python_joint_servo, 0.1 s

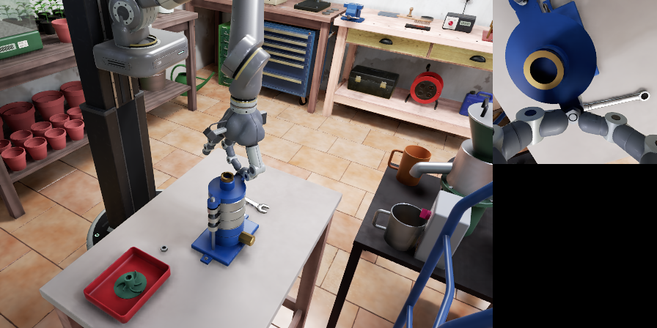R joints -9 62 -61 89 37 77 123, 594 -296 183, 0 0 -100, -87 49 0, 9, tips 0 -19 158, 30 116 164, 0 14 160, -30 114 166. Torso joints 879. Camera 889 -948 713, -32 75 -58, 90 42 5
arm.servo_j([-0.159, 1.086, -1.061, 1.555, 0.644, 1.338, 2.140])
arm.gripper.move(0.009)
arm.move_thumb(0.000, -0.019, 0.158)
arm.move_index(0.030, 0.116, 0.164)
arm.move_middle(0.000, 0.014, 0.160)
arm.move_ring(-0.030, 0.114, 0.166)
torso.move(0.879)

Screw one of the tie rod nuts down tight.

arm.servo_j([-0.199, 1.157, -1.156, 1.558, 0.713, 1.419, 2.518])
arm.gripper.move(0.000)
arm.move_thumb(0.000, -0.013, 0.155)
arm.move_index(0.030, 0.110, 0.168)
arm.move_middle(0.000, 0.005, 0.156)
arm.move_ring(-0.030, 0.116, 0.164)
